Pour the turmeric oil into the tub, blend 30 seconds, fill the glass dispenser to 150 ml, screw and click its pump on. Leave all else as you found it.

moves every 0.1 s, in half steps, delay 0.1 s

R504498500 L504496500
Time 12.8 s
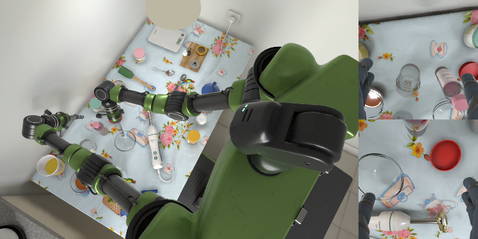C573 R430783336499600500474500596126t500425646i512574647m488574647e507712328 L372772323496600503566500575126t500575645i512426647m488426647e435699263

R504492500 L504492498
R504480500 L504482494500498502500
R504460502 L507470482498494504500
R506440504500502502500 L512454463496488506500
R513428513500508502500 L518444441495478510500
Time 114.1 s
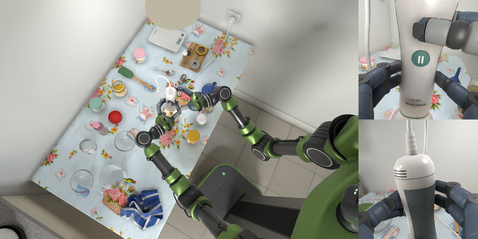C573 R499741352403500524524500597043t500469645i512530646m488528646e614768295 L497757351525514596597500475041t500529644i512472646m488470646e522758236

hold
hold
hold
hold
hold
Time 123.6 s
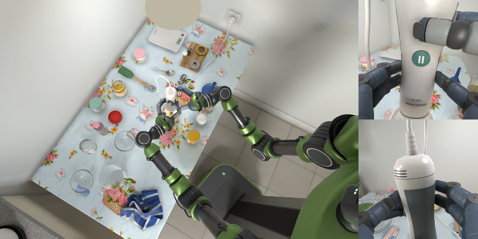C573 R499741352403500524524500597043t500469645i512530646m488528646e614768295 L497757351525514596597500475041t500529645i512472646m488470646e522758236

hold
hold
hold
hold
hold
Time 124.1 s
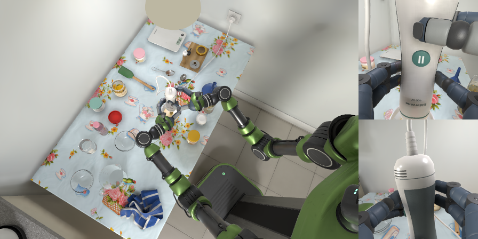C573 R499741352403500524524500597043t500469645i512530646m488528646e614768295 L497757351525514596597500475041t500529645i512472646m488470646e522758236

hold
hold
hold
hold
hold
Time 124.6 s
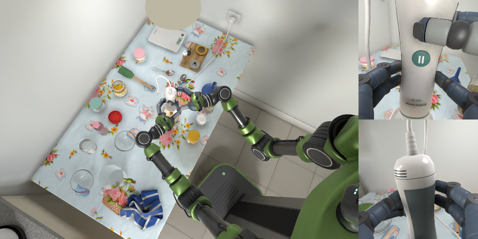C573 R499741352403500524524500597043t500469645i512530646m488528646e614768295 L497757351525514596597500475041t500529645i512472646m488470646e522758236

hold
hold
hold
hold
Rt500511497i500491498m500492498
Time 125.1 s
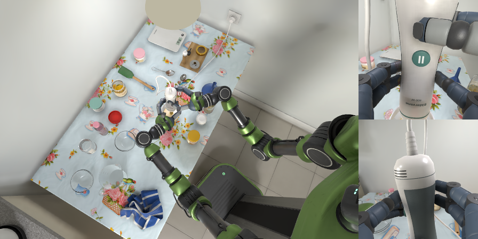C573 R499741352403500524524500597043t500469645i512530646m488528646e614768295 L497757351525514596597500475041t500529645i512472646m488470646e522758236

Rt500503500i500498500m500498500
Rt500499500i500501500m500501500
Rt500498500i500502500m500502500
Rt500497500i500503500m500503500
Rt500496500i500504500m500506500
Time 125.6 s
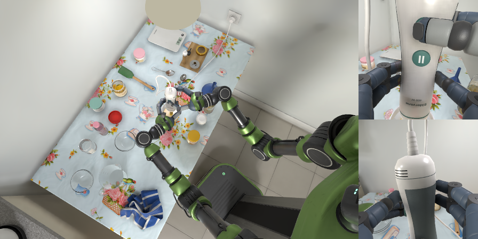C573 R499741352403500524524500597049t500466645i512533647m488532647e614768295 L497757352525514596597500475041t500529645i512472646m488470646e522758236

Rt500487500i500512500m500513500
Rt500490500i500510500m500511500
hold
hold
hold
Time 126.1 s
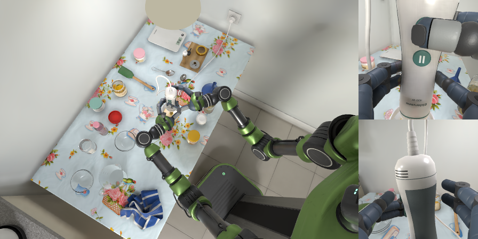C573 R499741352403500525525500597071t500455646i512543647m488543647e614768295 L497757352525514596597500475041t500529645i512472646m488470646e522758236

hold
R504496498
hold
R510498495
R522498493
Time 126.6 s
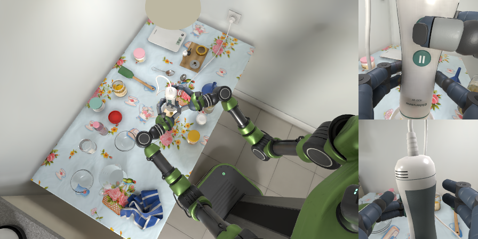C573 R500740352403500525525500597071t500455645i512544647m488543647e614768295 L497757352525514596597500475041t500529645i512472646m488470646e522758236

R537498488
R559498482
R579498477 L502492496
R594498474 L502486496
R602498471 L502478498
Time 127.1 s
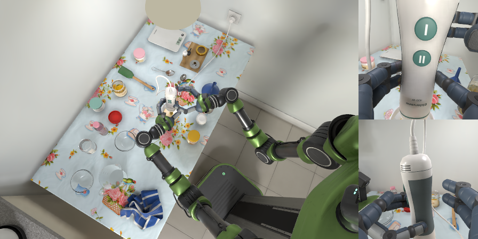C573 R513741349403500525525500597071t500455645i512544647m488544647e622770288 L497757351525514596597500475041t500529645i512472646m488470646e522758236

R606498471 L502464498
R606498471 L502450498
R606498471 L500434498
R602498471 L500426498
R592498472 L500418498
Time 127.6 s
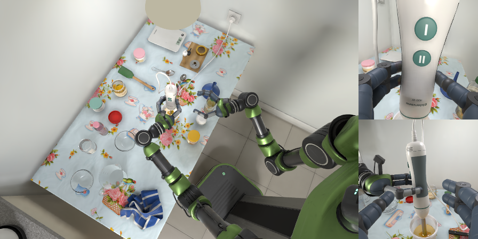C573 R535740343403500525525500597071t500455645i512544647m488544647e632770273 L497748351525514596597500475041t500529645i512472646m488470646e521757237

R579498477 L502414496
R557498482 L502408496
R537498489 L502406498
R520498493 L502412498
L502424498
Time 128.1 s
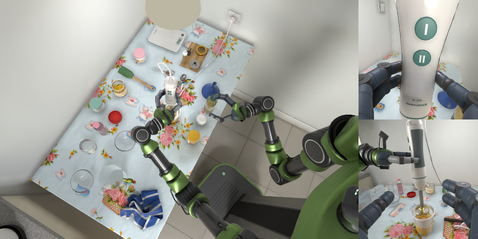C573 R549740340403500525525500597071t500455645i512544647m488544647e633769265 L497729351525515596597500475041t500529645i512472646m488470646e517753241

L502442498
L502460498
hold
L502490496
hold
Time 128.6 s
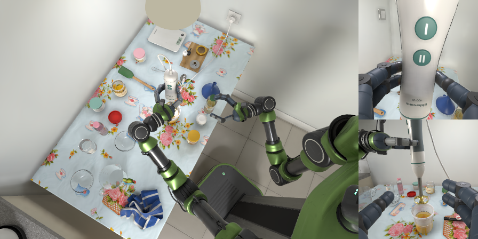C573 R549740339403500525525500597071t500455645i512544647m488544647e633769265 L498720352525514596597500475041t500530645i512472646m488470646e516751244

hold
hold
hold
hold
Lt500464486
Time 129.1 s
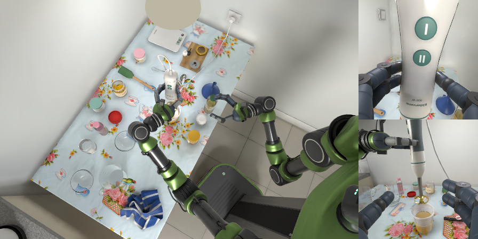C573 R549740339403500525525500597071t500455645i512544647m488544647e633769265 L497720351525514596597500475041t500530645i512472646m488470646e516752243

hold
hold
hold
R510498505500504498500 L500496498502498504500
R521498517500510498500 L498498498505498510500
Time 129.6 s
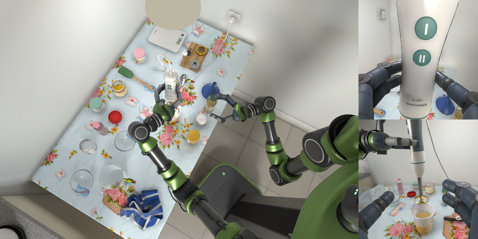C573 R549740340403500525525500597071t500455645i512544647m488544647e633769265 L497720351525514596597500475041t500529645i512472646m488470646e516752243

R540496535498518494500 L494502498507498518500
R555496550497526492500 L490506499510498525500
R564494560497530490500 L486510499512498535500
R564496562497530492500 L486512501513498541500
R553494549498524494500 L484512501513498543500
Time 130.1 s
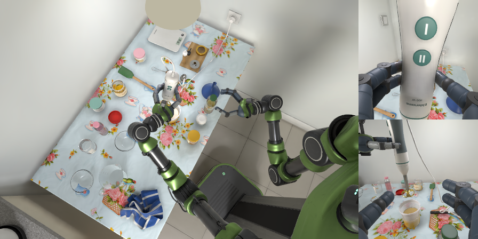C573 R561740351409506542542500591071t500455645i512544647m488544647e630769265 L495722352520512597595523477041t500530645i512473646m488471646e516752243

R538496534498518496500 L484512501513496543500
R521496517 L482514499515498543500
L482514497513498543500
L475516492513500543500
L471516486511502543500
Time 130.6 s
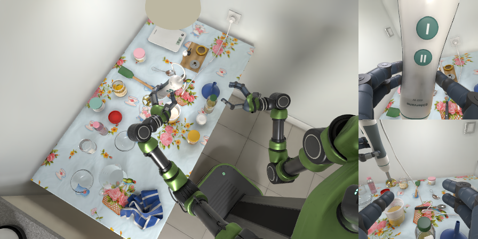C573 R566740357413508549549500587071t500455645i512544647m488544647e629769265 L491726353516509598584552482041t500530645i512473646m488471646e516753242

L465520480509504542500
L460520475507506542500
L458522471505508544500t500463485i500527489m500528490
L456522467505510544500
L456522467505510544500
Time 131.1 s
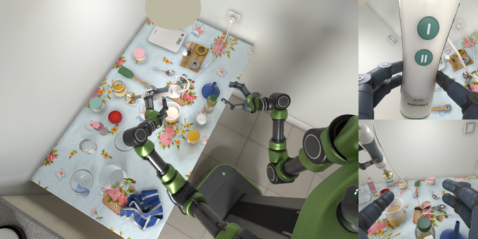C573 R566740356413508549549500587071t500455645i512544647m488544647e629769265 L482732348518508598561577483041t500531645i512474646m488472645e514753240

L458522469505510544500
L460522469503510544500
L462520468503510542500
L464518468501512542500
L470518470499514542500
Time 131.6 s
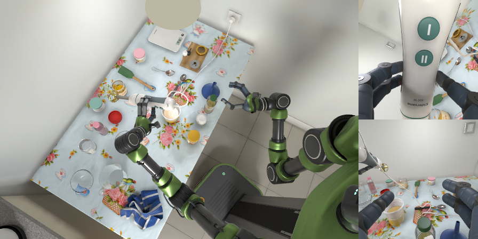C573 R566740356413508549549500587071t500455645i512544647m488544647e629769265 L472738341523513596528594481041t500531645i512474645m488472645e511752238

L472516472495516542500
L476516472493516541500
L478516471493518541500
L478516469495518540500
L478514469495518540500
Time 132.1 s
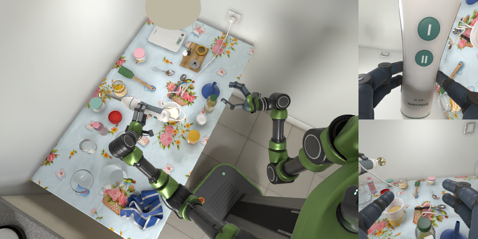C573 R566740356413508549549500587071t500455645i512544647m488544647e629769265 L466743335529525592497597475041t500531645i512474645m488472646e509751237

L480514471493518541500
L484516473491518539500
L490518473489518539500
L500520474486520537500
L506522474484522535500
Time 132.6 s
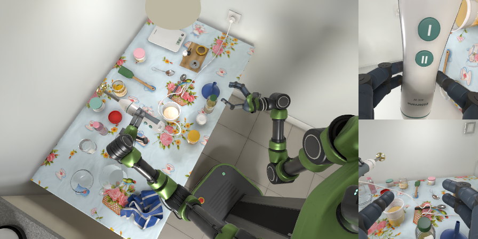C573 R566739356413508549549500587071t500455645i512544647m488544647e629769265 L462748329533540585465589471041t500531645i512474645m488472646e509751237

L510522473482522535500
L512522473482522535500
L514522475482522535500
L514524475482522533500
L514526473480522533500
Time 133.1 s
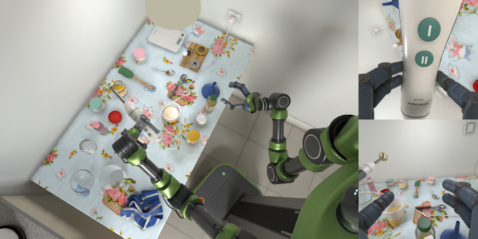C573 R566739356413508549549500587071t500455645i512544647m488544647e629769265 L465754323533561573438572469041t500531645i512474645m488472646e512753238

L514528473478522532500
L516532471476522530500
L518538471476522528500
L520542469474522526500
L520546467472522526500
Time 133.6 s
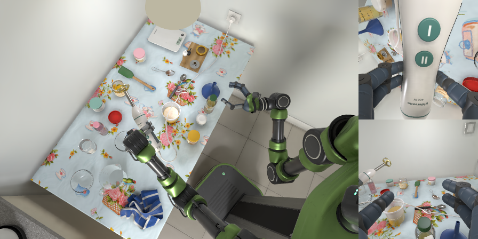C573 R566740356413508549549500587071t500455645i512544647m488544647e629769265 L468764316527581552417547471041t500531645i512474645m488472646e518755238

L522548466470522526500
L522548466470522526500t500462483i500526490
L522550468472522524500
L520552471473522522500
L516560473477518520500
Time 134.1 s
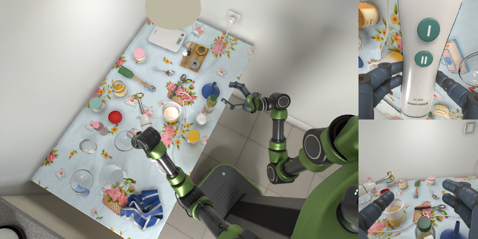C573 R566739356413508549549500587071t500455645i512544647m488544647e629769265 L472776309518594530406526477041t500531645i512474645m488471646e526759235

L515568479481514515500
L509578485489508511500
L505586492
L502586494
L502582496
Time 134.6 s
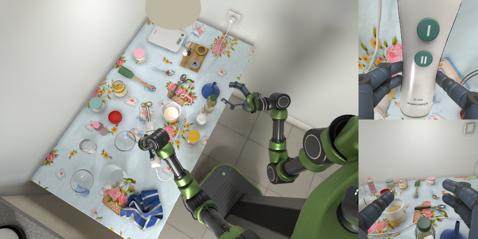C573 R566739356413508549549500587071t500455645i512544647m488544647e629769265 L474794306512598518403515482041t500530645i512473645m488471646e531763230

L502566498
L502552498
L502532498
L500520498
L500508498
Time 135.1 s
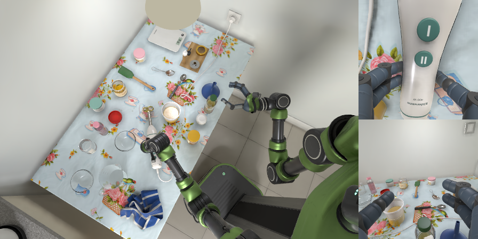C573 R566739356413508549549500587071t500455645i512544647m488544647e629769265 L474808306512598518403515482041t500530645i512473645m488471646e533764228

L500504498
hold
L502498498
hold
hold
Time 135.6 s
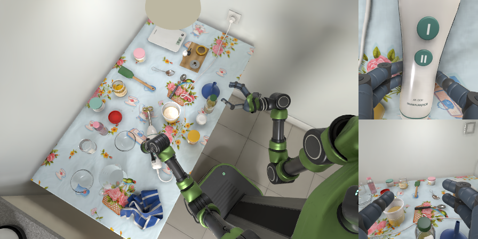C573 R566739356413508549549500587071t500455645i512544647m488544647e629769265 L474809306511598518403515482041t500530645i512473645m488471646e533764228

hold
hold
hold
hold
L502502498t500478493i500516496m500516496
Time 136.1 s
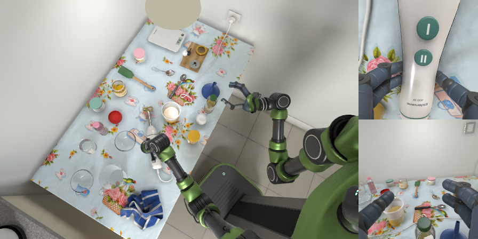C573 R566740356413508549549500587071t500455645i512544647m488544647e629769265 L474809306511598518403515482041t500530645i512473645m488471646e533764228

Lt500498500i500502500m500502500
Lt500501500i500499500m500499500
Lt500503500i500498500m500498500
Lt500503500i500497500m500497500
Lt500507500i500493500m500494500
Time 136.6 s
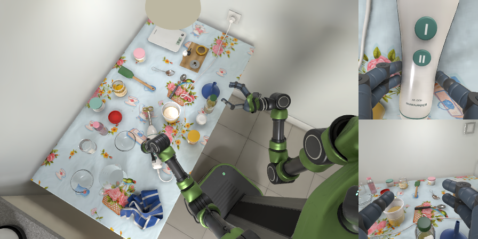C573 R566739356413508549549500587071t500455645i512544647m488544647e629769265 L474809306511598518403515482047t500533645i512470646m488468646e533764228

Lt500514500i500484500m500486500
Lt500521500i500478500m500479500
Lt500525500i500474500m500474500
Li500480500m500481500
Lt500510500
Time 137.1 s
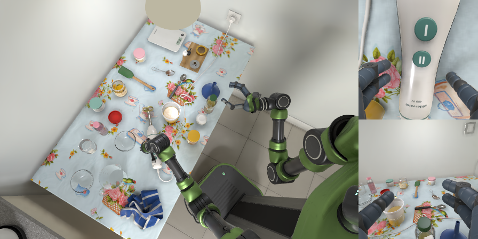C573 R566739356413508549549500587071t500455645i512544647m488544647e629769265 L474810306511598518403515482104t500561646i512440647m488440647e533764228

hold
hold
hold
hold
hold
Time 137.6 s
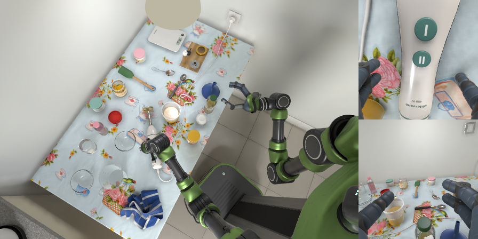C573 R566739356413508549549500587071t500455645i512544647m488544647e629769265 L474810306511598518403515482111t500565646i512436647m488437647e533764228

L500496498
hold
L500494498
hold
hold
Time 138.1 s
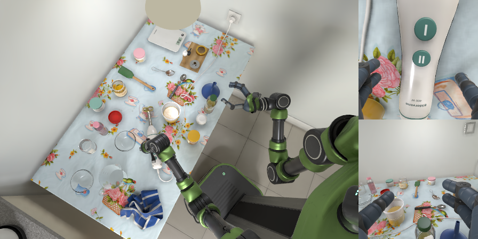C573 R566739356413508549549500587071t500455645i512544647m488544647e629769265 L474809306511598518403515482111t500565646i512436647m488437647e533764228

L502496500
hold
L502494498
L500486496
L497470492
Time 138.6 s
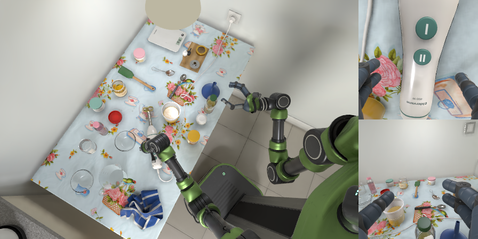C573 R566739356413508549549500587071t500455645i512544647m488544647e629769265 L474808306511598518403515482111t500565646i512436647m488437647e533764228

L495448490
L493426486
L495416488506498502500
L499418492512494505500
L508434501518488507500
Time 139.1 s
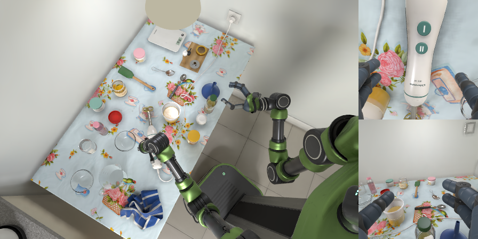C573 R566739356413508549549500587071t500455645i512544647m488544647e629769265 L473795304511597520403514482111t500565646i512436647m488437647e532764228

L517454511527482508500
L523470518531480510500
L528480522535478512500
L528482524535478514500
L528484524537478514500
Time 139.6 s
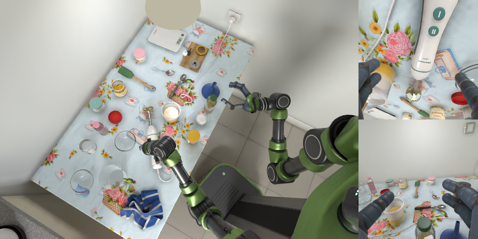C573 R566739356413508549549500587071t500455645i512544647m488544647e629769265 L477786308499591542405512471111t500565646i512436647m488437647e538767222

L528484524537478514500
L528484524537478512500
L528484524537478512500
L528484526537478512500
L528486524535478512500
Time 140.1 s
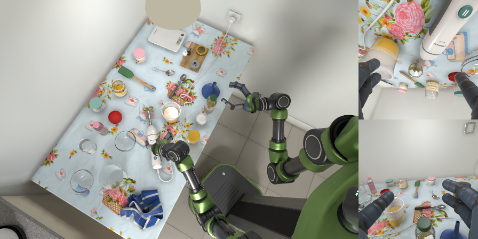C573 R566739356413508549549500587071t500455645i512544647m488544647e629769265 L483782315479573565411513457111t500565646i512436647m488437647e545769214

L526486522533480512500
L521488517527484510500
L517490513518488507500
L511494507516486495500
L504498504518474473500
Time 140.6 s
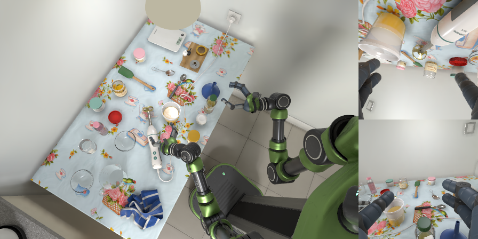C573 R566739356413508549549500587071t500455645i512544647m488544647e629769266 L487779319467559574415516449111t500565646i512436647m488437647e548770210

L502498500527458448500
L500498498533444428500
L500498498538434415500
L500498498540432409500
L500498498542430407500
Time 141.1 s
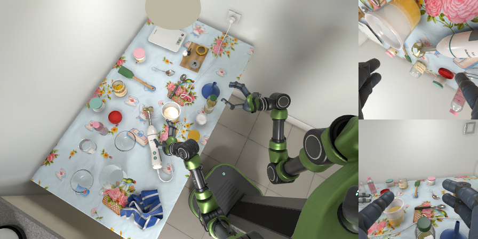C573 R566739356413508549549500587071t500455645i512544647m488544647e629769266 L487779320465557575457561433111t500565646i512436647m488437647e545768217

L500498498542430407500
L502498498542430407500
L502498498542430407500
L502498498542430405500
L500500498542430405500
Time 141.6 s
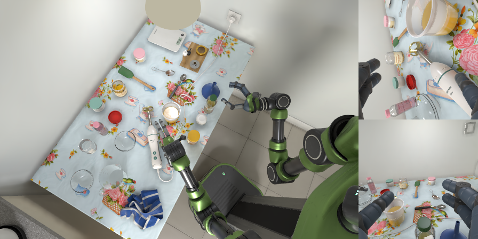C573 R566739356413508549549500587071t500455645i512544647m488544647e629769265 L487779320465557574544580459111t500565646i512436647m488437647e540768218

L500500498540434411500
L502500496535442424500
L504498498528456440500
L506500502516476463500
L510502505507492478500
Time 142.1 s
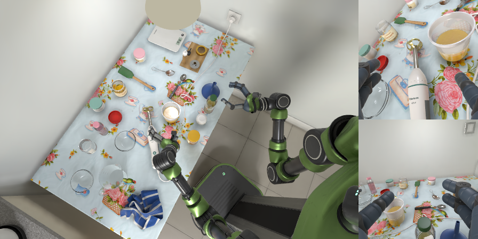C573 R566739356413508549549500587071t500455645i512544647m488544647e629769265 L487779319466558574590542509111t500565646i512436647m488437647e541769213

L515506511503500480500
L521510517500500474500
L527514520500500468500
L534516524500502464500
L534518524499502462500
